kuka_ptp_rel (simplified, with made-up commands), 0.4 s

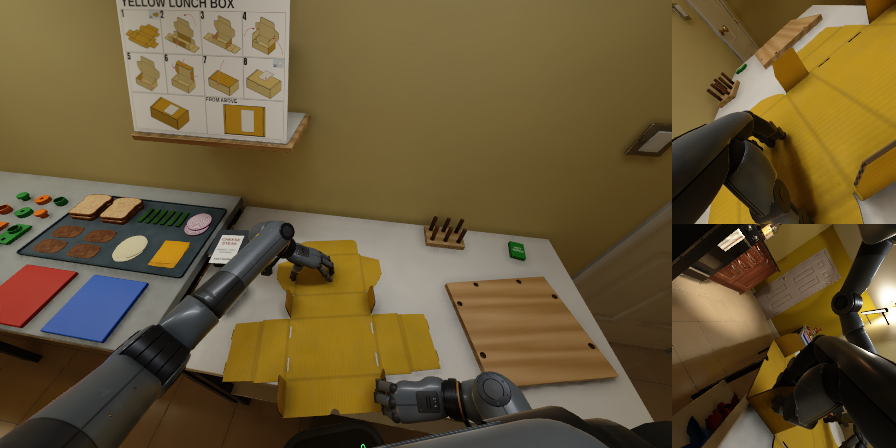R joints -56 14 -5 138 73 -71 -113, 207 -136 848, 37 33 -87, -3 94 34, 0, tips 17 37 123, 24 51 124, 6 53 123, -13 54 121. L joints 38 15 -39 66 70 -69 -66, 559 1 816, 0 -3 -100, 10 99 -3, 96, tips 17 12 121, 29 -105 124, 6 -107 124, -18 -107 121. Torso joints 747. Base. Camera 126 -11 1503, 69 -10 -72, -15 -99 0

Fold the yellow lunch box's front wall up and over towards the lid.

R: PTP_REL {A1 12.37, A2 2.60, A3 0.50, A4 2.92, A5 -5.48, A6 -7.61, A7 25.33}
R: SET_thumb({thumb_x -0.4, thumb_y -0.8, thumb_z 1.3})
R: SET_index({index_x 0.0, index_y -1.4, index_z 0.9})
R: SET_middle({middle_x 0.0, middle_y -1.0, middle_z 0.6})
R: SET_ring({ring_x 0.0, ring_y -1.1, ring_z -0.2})
L: PTP_REL {A1 0.64, A2 -0.62, A3 -0.06, A4 -1.92, A5 0.30, A6 0.25, A7 -0.68}
L: GRIP(86.8)
